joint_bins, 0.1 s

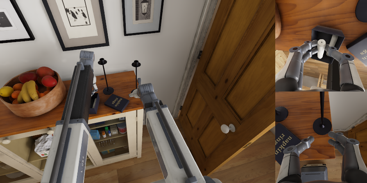R joints 0 89 16 -1 -49 91, 642 -174 987, 64 -1 -77, -1 -100 1, 38, tips 0 -28 145, 12 27 147, -12 27 146. L joints -8 96 258 -12 -103 90, 694 129 1014, -10 22 -97, -12 -97 -21, 14, tips 0 16 145, 12 -15 147, -12 -15 146. Torso joints 676. Camera 40 -20 1648, 68 -17 -71, -24 -97 0

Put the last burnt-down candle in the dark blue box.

128 128 128 128 128 128 77 128 128 128 128 128 128 128 128 128 128 126 127 128 130 128 0 128 128 128 128 128 128 128 128 128 128
